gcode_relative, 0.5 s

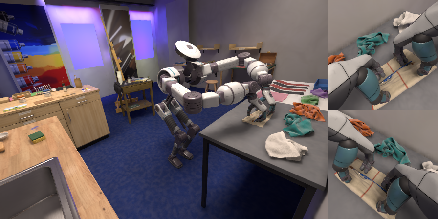R 742 84 833, -30 13 -94, 95 12 -29, 50, tips 21 23 153, 30 93 154, 6 93 155. L 749 204 835, -31 -11 -94, -94 18 29, 49, tips 22 -23 153, 30 -93 154, 5 -93 155. Base. Camera 1107 -1068 1407, -72 57 -41, 65 76 -8

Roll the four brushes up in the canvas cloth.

T1 G91 G1 X-16.8 Y0.5 Z0.0 A0.0 B0.0 C0.0 S49.5
T2 G91 G1 X-14.7 Y0.6 Z-0.7 A0.0 B0.0 C0.0 S48.8
